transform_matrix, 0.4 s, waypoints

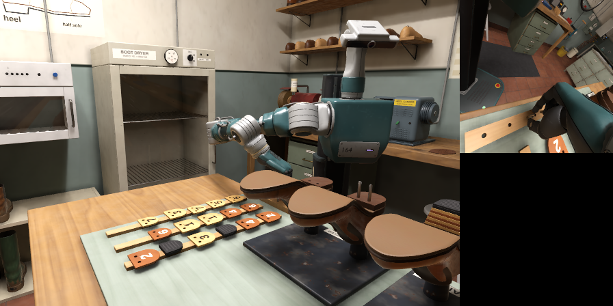R 225 -267 876, 1 0 -100, 15 99 1, 5, tips 15 32 125, 15 61 126, 6 44 74, -10 40 66, -22 39 59. Base. Camera 1098 -396 1208, -97 -3 -23, -3 100 1
matrix: -0.988 0.155 0.011 0.225 0.155 0.988 0.004 -0.267 -0.010 0.005 -1.000 0.876; gripper: 0.005; thumb: 0.015 0.032 0.125; index: 0.015 0.061 0.126; middle: 0.006 0.044 0.074; ring: -0.010 0.040 0.066; little: -0.022 0.039 0.059
base: 0.000 0.000 0.000

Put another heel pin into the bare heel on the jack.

gripper: 0.000; thumb: 0.015 0.038 0.124; index: 0.016 0.055 0.125; ring: -0.010 0.040 0.065; little: -0.021 0.039 0.059
